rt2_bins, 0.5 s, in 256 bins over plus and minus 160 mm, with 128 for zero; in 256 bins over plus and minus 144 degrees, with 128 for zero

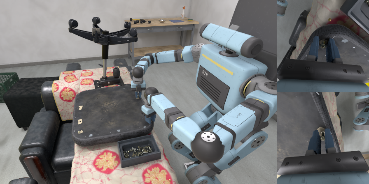R 522 -209 94, 0 0 -100, -99 13 0, 14. L 511 48 89, 0 0 -100, 91 42 0, 21. Camera 748 767 753, -19 -82 -54, -97 23 0

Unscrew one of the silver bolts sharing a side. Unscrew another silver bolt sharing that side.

0 128 128 128 128 128 128 255 128 128 128 128 128 128 254
